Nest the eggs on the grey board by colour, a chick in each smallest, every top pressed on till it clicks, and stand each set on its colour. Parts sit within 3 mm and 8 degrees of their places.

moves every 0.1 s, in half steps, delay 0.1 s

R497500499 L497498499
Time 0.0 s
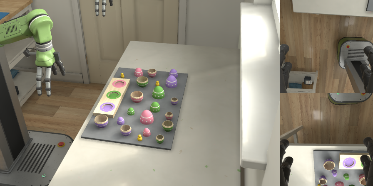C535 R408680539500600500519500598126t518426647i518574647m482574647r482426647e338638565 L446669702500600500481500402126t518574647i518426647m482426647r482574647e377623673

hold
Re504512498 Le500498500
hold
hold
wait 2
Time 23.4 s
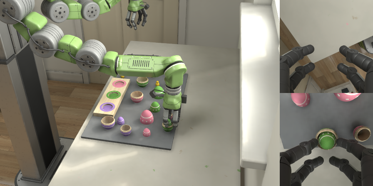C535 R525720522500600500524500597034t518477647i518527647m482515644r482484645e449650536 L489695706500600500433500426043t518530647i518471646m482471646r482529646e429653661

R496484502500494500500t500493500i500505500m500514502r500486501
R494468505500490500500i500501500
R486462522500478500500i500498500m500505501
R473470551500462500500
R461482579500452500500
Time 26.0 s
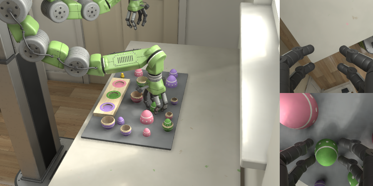C535 R509728558500600500444500583038t518473647i518527647m482527647r482474647e432665551 L489695706500600500433500426043t518530647i518471646m482471646r482529646e429653661

Rt500513500i500487500m500488500r500513500
Rt500503499i500495499m500495499r500505499
Rt500513494i500480491m500480491r500520491
Rt500523488i500465481m500465481r500534481
Rt500529485i500460476m500459476r500541475
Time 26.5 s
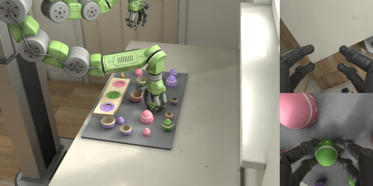C535 R509728558500600500444500583021t519482646i518519646m482519646r482481647e432665551 L489695706500600500433500426043t518530647i518471646m482471646r482529646e429653661

Rt499527486m500462478
R499494498t499525487
R499486498
R501462493r500539476
R504440480
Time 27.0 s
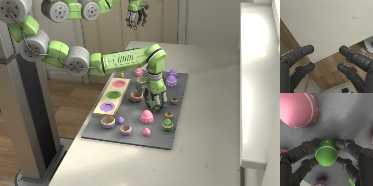C535 R510722557500600500444500583019t520484645i518519646m482519646r482481646e432664551 L489695706500600500433500426043t518530647i518471646m482471646r482529646e429653661

R519430448
R532436415
R543456391
R545480383
R539492397
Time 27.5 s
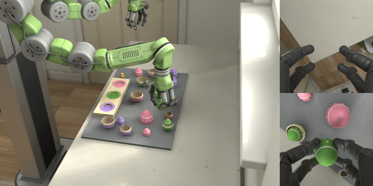C535 R519711535500600501444499583019t520484645i518519646m482519646r482481646e442655542 L489695706500600500433500426043t518530647i518471646m482471646r482529646e429653661

R529496422
R515498457
hold
hold
hold
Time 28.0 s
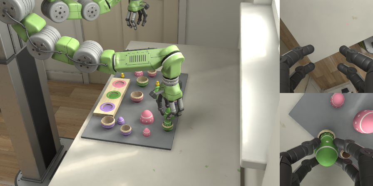C535 R523711524500600501444499583019t520484645i518519646m482519646r482481646e447651537 L488695706500600500433500426043t518530647i518471646m482471646r482529646e429653661

hold
hold
R493512495t498523488i501461476m501462477r501540475
R487526491i501461476m501462477r501540475
R489534492i501461476m501462477r501539476
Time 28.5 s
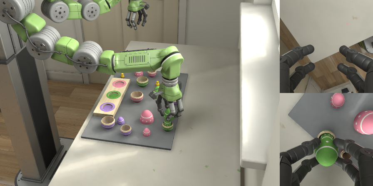C535 R521715523500600501444499583019t520484645i518519646m482519646r482481646e445653537 L489695706500600500433500426043t518530647i518471646m482471646r482529646e429653661

R494532496i501461476m501462477r501539476
R497526499i501461476m501462477r501539476
R497522499i502461477m502462478r502539476
R496522500i502461477m502462478r502539476
R491524500i502461477m502462478r502539476
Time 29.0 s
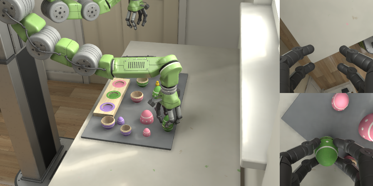C535 R521721523500600500444500583019t520484645i518519646m482519646r482481646e445655537 L488695706500600500433500426043t518530647i518471646m482471646r482529646e429653661

R489526501i502461476m502462478r502539476
R489530501i502461476m502462478r502539476
R489530501499500503500t498525487i500461477r500539477
hold
hold
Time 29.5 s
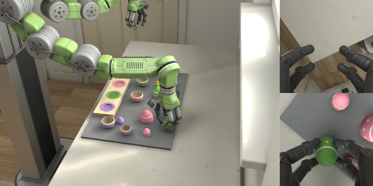C535 R521721523502600500444501583019t520484645i518519646m482519645r482481646e445655537 L488695706501600500433500426043t518530647i518471646m482471646r482529646e429653661

hold
R492496502
R493464512499498503500
R489442545500496500500
R475438581500494500500
R463454607500494500500 L492498502500500500500
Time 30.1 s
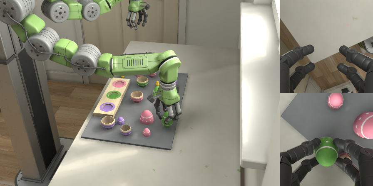C535 R520714530500600500443500582019t520484645i518519646m482519646r482481646e441656541 L489695706500600500433500426043t518530647i518471646m482471646r482529646e429653661

R462468618500492500500
R461482621501492502500
R462488623501494502500 L501498497
R462492623501494502500
R462494623501492502500
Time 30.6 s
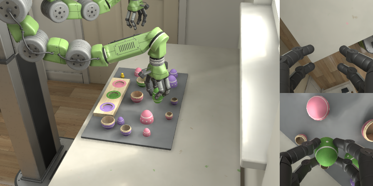C535 R510707561501600499438501578019t520484645i518519646m482519646r482481646e433657554 L488695706500600500433500426043t518530647i518471646m482471646r482529646e429653661

R459496622503492501500
R460498624503494501500
R461500621501494502500
R464498618500494500500
R467498598502494499500
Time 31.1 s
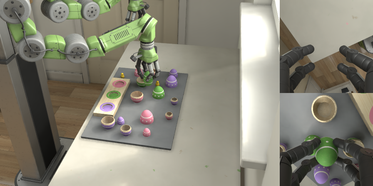C535 R501707594500600499433501574019t520484645i518519646m482519646r482481646e429655567 L488695706500600500433500426043t518530647i518471646m482471646r482529646e429653661

R475498572503494501500
R487498537
R494498512
R497498499
hold
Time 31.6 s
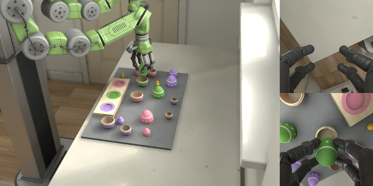C535 R497707608500600500431500572019t520484645i518519646m482519646r482481646e429654571 L489695706500600500433500426043t518530647i518471646m482471646r482529646e429653661

hold
hold
R493516495t498521490i500465481m500466482r500535481
R489534490t498519492i500469484m500469485r500532484
R489544492t498517493i500471486m500472487r500529486
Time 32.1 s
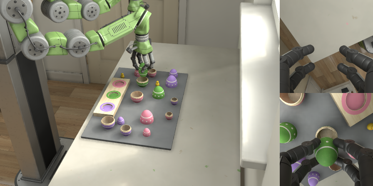C535 R496711607500600500431500572020t520484645i518519646m482519646r482481646e428656571 L488695706500600500433500426043t518530647i518471646m482471646r482529646e429653661

R494544496t498516493i500473487m500473488r500527487
R497534499t499515494i500474488m500475489r500526488
R497522499i500475488m500476489r500525488
R499510498t499514494i500476489m500476490r500524489
R497504499m500477490
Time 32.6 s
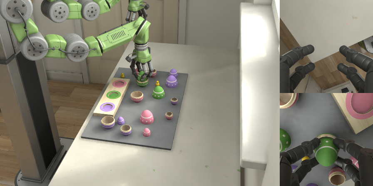C535 R495719607500600500431500572020t520483645i518519646m482519646r482481646e427659570 L489695706500600500433500426043t518530647i518471646m482471646r482529646e429653661

hold
Ri500477490r500523490
hold
Rt499510496i500483493m500483493r500518493
R499498498500498500500t500503499i500494498m500494498r500506498
R499498498500496500500t500499500i500501500m500501500r500499500
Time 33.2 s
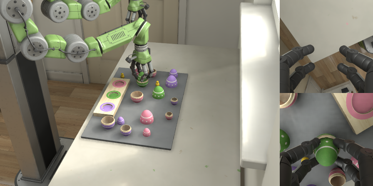C535 R495719607500600500430500572021t520483645i518519646m482519646r482481646e427660570 L488695706500600500433500426043t518530647i518471646m482471646r482529646e429653661

Rt500499500i500501500m500501500r500499500
R496498497500498500500t500499500i500502500m500502500r500499500
R496498497500496500500t500498500i500502500m500502500r500498500
R497498499t499494500i500505500m500506500r500494500
R497496499502496499500t499489500i500510500m500510500r500489500
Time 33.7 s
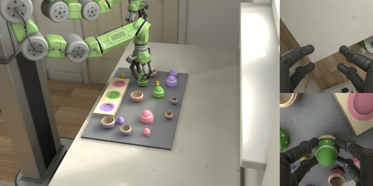C535 R495719606500600500428500569027t520479646i518523646m482522646r482478647e427660570 L488695706500600500433500426043t518530647i518471646m482471646r482529646e429653661

R497490499i500508500m500508500r500492500
R497472499t499495501i500505500
R496456502i500501500
R486452511
R468460526498502501500
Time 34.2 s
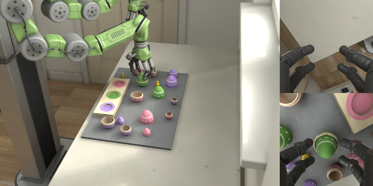C535 R495712607500600501427500569045t519470647i518531646m482531646r482469647e426657570 L489695706500600500433500426043t518530647i518471646m482471646r482529646e429653661

R444474549m500500501
R427486569500504500500
R420498574
R427510569500504500500
R446526548
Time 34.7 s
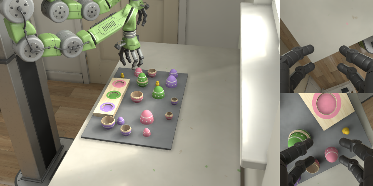C535 R479708623501600500429501570045t519470647i518531646m482531647r482469647e418657575 L488695706500600500433500426043t518530647i518471646m482471646r482529646e429653661

R468534526501502502500
R486524509501502502500
R496508502
hold
hold
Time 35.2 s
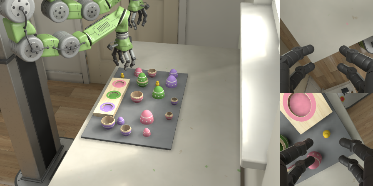C535 R473714628500600500430500572045t519470647i518531646m482531647r482469647e416658576 L489695706500600500433500426043t518530647i518471646m482471646r482529646e429653661

R497532499t500503500i500497500m500497500r500503500
R500564500t500505500i500495500m500494500r500505500
R500562500t500505500
R499538498502500499500t500505500i500495500m500494500r500505500
R497516499t500505500i500495500m500494500r500505500
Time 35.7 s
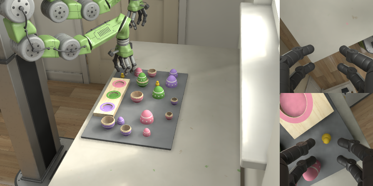C535 R473725629500600500430500572034t519475647i518526646m482525647r482474647e416662576 L489695706500600500433500426043t518530647i518471646m482471646r482529646e429653661

Ri500495500r500505500
Rt500504499i500494499m500493498r500506499
Rt500501500i500499500m500499500r500502500
Rt500503500i500498500m500497500r500502500
Rt500504501i500496501m500496501r500504501
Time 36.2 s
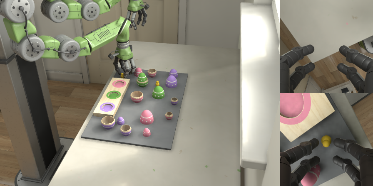C535 R473726629500600500430500572024t519480646i518521646m482520647r482480646e416662576 L488695706500600500433500426043t518530647i518471646m482471646r482529646e429653661

Rt500505500m500495500r500504500
Rt500505500i500495500m500495500r500505500
Rt500506500i500494500m500494500r500506500
Rt500505500i500494500m500495500
Rt500504500i500495500m500496500r500505500
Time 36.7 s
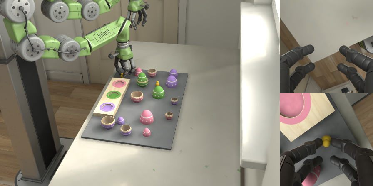C535 R473726629500600500430500572010t519488647i518514647m482512647r482487647e416662576 L488695706500600500433500426043t518530647i518471646m482471646r482529646e429653661

Rt500502498i500496498m500497498r500503498
Rt500503498i500496497m500497498r500503498
R497496499
R499490498500502500500i500496499
R498476496500510500500
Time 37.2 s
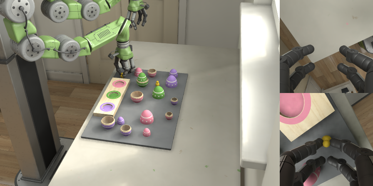C535 R473725629500600500431500572009t519488646i518513646m482508645r482490645e416662576 L488695706500600500433500426043t518530647i518471646m482471646r482529646e429653661

R502462495500522500500
R509448487500532500500
R517442476500538500500
R531442463500540500500
R541450451500542500500
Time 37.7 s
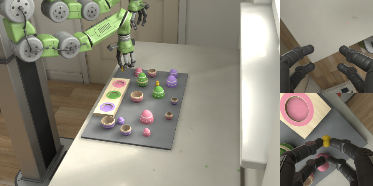C535 R479711623500600500458500591009t519488646i518513647m482508645r482490645e418657575 L488695706500600500433500426043t518530647i518471646m482471646r482529646e429653661

R553462439500544500500e529482486
R564470429498544501500e534484483
R567480423498546501500e540484481
R569486422500548500500
R571494421500548500500
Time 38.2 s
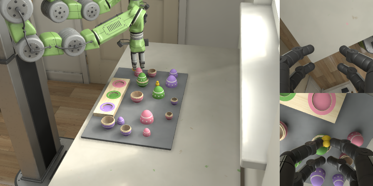C535 R494705605499600500495500600009t519488646i518513647m482508645r482490645e427652569 L489695706500600500433500426043t518530647i518471646m482471646r482529646e429653661

R571496421499548498500
R570498420499548498500
R570498420499546498500
R570498420499546498500
R570498420499546498500
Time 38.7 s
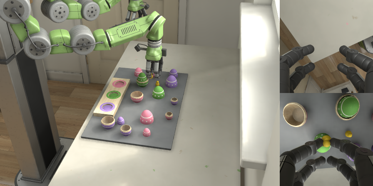C535 R514705584499600500538500592009t519488646i518513647m482508645r482490645e440646563 L488695706500600500433500426043t518530647i518471646m482471646r482529646e429653661

R571500421499544498500
R569504422499544498500
R563512427501542497500
R556520437501542497500
R537526458499540498500
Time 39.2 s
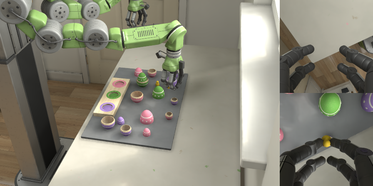C535 R533709563499600501574500567009t519488646i518513647m482508645r482490645e456637555 L489695706500600500433500426043t518530647i518471646m482471646r482529646e429653661

R520526477498536496500
R506518490498522496500
R499504498499508498500
hold
hold
